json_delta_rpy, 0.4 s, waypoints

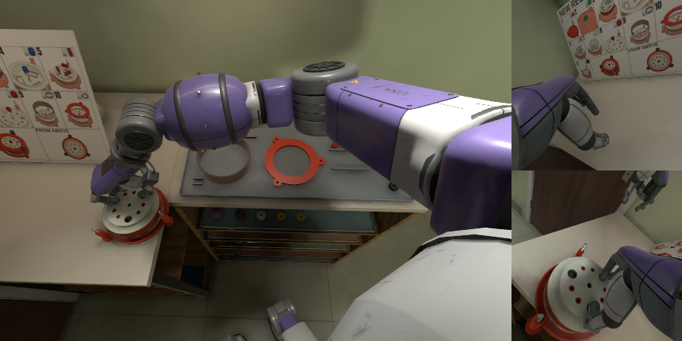R 452 105 41, -2 0 -100, 26 97 -1, 24, tips 16 20 106, 17 73 107, 7 44 63, -10 43 57. L 509 364 132, 0 0 -100, -98 -18 0, 22, tips 15 -21 124, 15 -72 125, 6 -43 74, -10 -40 66. Base. Head -29 60. Camera 129 -34 532, 44 -25 -86, -49 -87 0

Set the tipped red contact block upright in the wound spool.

{"right": {"position": {"x": 2.0, "y": 13.6, "z": 0.7}, "rotation": {"roll": -0.1, "pitch": 0.3, "yaw": -0.1}, "grip": 0.09, "thumb": {"thumb_x": 0.7, "thumb_y": 4.2, "thumb_z": -1.0}, "index": {"index_x": 0.8, "index_y": -4.1, "index_z": -0.3}, "middle": {"middle_x": 0.0, "middle_y": -0.1, "middle_z": -0.1}, "ring": {"ring_x": 0.0, "ring_y": -0.1, "ring_z": 0.3}}, "left": {"position": {"x": 1.4, "y": 0.9, "z": -0.2}, "thumb": {"thumb_x": -0.1, "thumb_y": 0.0, "thumb_z": 0.0}, "index": {"index_x": -0.1, "index_y": 0.7, "index_z": 0.0}, "middle": {"middle_x": 0.0, "middle_y": -0.2, "middle_z": 0.3}, "ring": {"ring_x": 0.0, "ring_y": -0.1, "ring_z": -0.2}}, "base": {"forward": 0.0, "left": 0.1, "turn_left": 0.0}, "head": {"pan": 0.0, "tilt": -0.1}}
